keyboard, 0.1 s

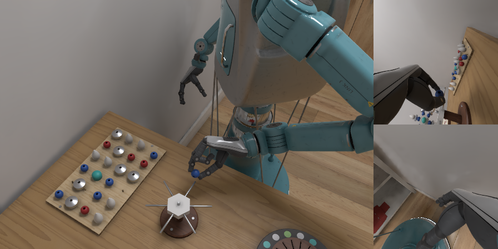R 29 1036 1093, 24 61 -75, -81 56 20, 96, tips 15 -12 123, 21 106 124, 4 106 125. L 26 743 512, -62 60 -50, 78 53 -32, 8, tips 15 -29 124, 16 -60 125, 7 -44 64. Base. Camera 1598, 0 74 67, 100 0 0

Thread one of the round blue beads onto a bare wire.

L> d1 f5 s1 k2 e1 x8
